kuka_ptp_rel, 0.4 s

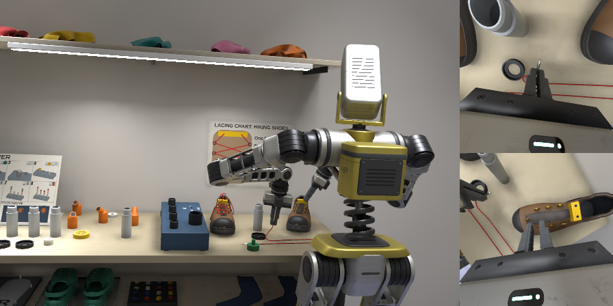R joints 43 19 -49 105 48 -88 -11, 452 3 142, 24 41 -88, 93 -36 9, 13. L joints 55 45 -78 119 55 -92 62, 365 168 62, 10 8 -99, -16 -98 -9, 4. Torso joints 455. Base. Camera -1270 656 554, 98 -17 -13, -17 -98 6

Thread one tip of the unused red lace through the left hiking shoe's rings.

R: PTP_REL {A1 -1.20, A2 0.82, A3 -0.40, A4 1.78, A5 -1.23, A6 0.80, A7 0.44}
L: PTP_REL {A1 3.20, A2 -1.16, A3 -1.98, A4 -3.81, A5 0.08, A6 5.07, A7 -23.06}
L: GRIP(0.0)
